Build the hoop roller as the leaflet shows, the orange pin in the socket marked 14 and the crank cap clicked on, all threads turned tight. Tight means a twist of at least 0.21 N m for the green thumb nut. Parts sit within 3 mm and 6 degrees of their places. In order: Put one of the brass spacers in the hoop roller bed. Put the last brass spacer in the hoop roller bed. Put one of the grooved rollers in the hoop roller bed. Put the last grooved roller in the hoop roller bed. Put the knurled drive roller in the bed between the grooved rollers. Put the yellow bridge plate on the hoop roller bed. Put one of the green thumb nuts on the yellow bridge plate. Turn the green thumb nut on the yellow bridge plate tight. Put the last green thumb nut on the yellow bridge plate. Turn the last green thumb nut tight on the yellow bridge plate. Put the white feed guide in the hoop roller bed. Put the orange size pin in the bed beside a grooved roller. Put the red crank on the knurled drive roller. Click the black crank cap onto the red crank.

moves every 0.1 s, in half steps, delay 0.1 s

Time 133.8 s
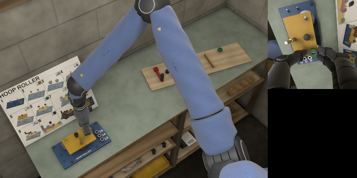C552 R438831454499600500467500594030t500473677i515525678m485525678e517666470

hold
R501498499t500505500i500496500m500496500
Rt500499500i500496500m500496500
Rt500499500i500496500m500496500
Rt500502500i500500499m500499500
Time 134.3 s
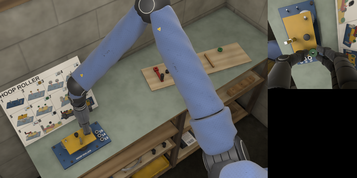C552 R438831454499600500467500594022t500476677i515521678m485521678e516666470

Rt500507498i500498499m500498499
Rt500512496i500495498m500495498
R501496499500506500500t500512496i500492498m500492497
R501496499500530500500
R501498499500558500500t500511496i500492498m500492497
R500498500500582500500
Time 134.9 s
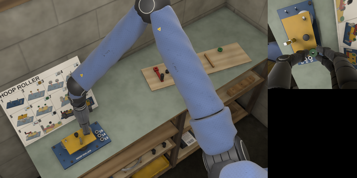C552 R438831454499600500475500597019t500479676i515520678m485520678e517667470

R500498500500596500500
R501498499500604500500
R501498499500604500500
R501498499500602500500
